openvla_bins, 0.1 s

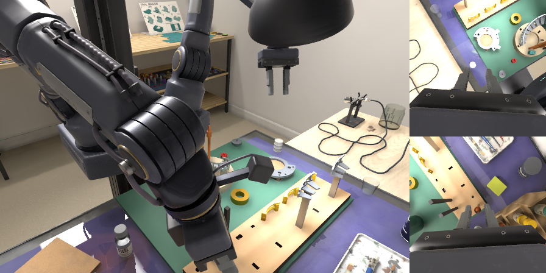R 31 177 388, 34 78 53, 18 50 -85, 27. L 222 -138 802, 4 99 10, -100 5 -8, 35. Base. Camera 488, 0 -86 -51

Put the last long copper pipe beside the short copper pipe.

128 128 128 128 128 128 62 128 128 128 128 128 128 81 128 128 128
